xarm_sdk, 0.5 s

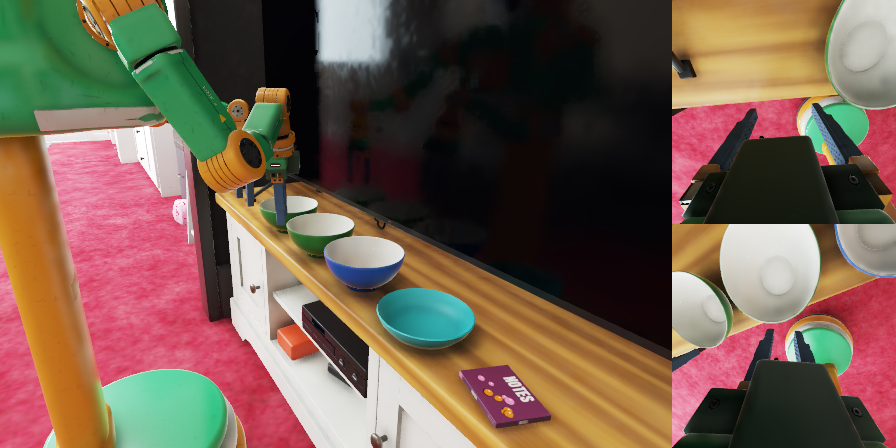R 326 -28 104, 11 18 -98, -48 -85 -21, 28. L 342 267 63, 0 0 -100, 0 -100 0, 80. Camera 15 -775 372, 48 81 -34, 86 -51 1
right.set_servo_cartesian([325.8, -27.5, 104.2, -167.9, -0.4, -29.2])
right.set_gripper_position(301)
left.set_servo_cartesian([342.0, 266.9, 63.3, -179.9, 0.1, 0.0])
left.set_gripper_position(850)

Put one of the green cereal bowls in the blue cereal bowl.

right.set_servo_cartesian([360.7, 69.8, 107.6, -162.7, 0.8, -39.6])
left.set_servo_cartesian([341.9, 266.9, 63.1, -180.0, 0.1, 0.0])
